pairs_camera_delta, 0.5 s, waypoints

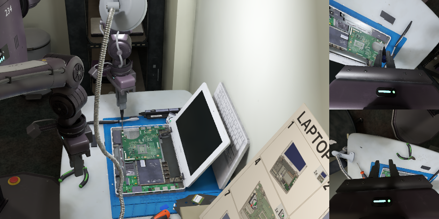R -224 146 1084, -4 81 59, -47 -54 70, 26. L -137 -17 1361, -4 81 59, -49 -53 69, 11. Base. Camera 916, 4 -81 -59

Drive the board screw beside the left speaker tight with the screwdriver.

R: position x=+0 y=+0 z=+0 | L: position x=-1 y=+7 z=+5 rotation rx=-0.2 ry=-3.2 rz=-2.3 grip=-11 | base forward=+0 left=+0 turn_left=+0.0
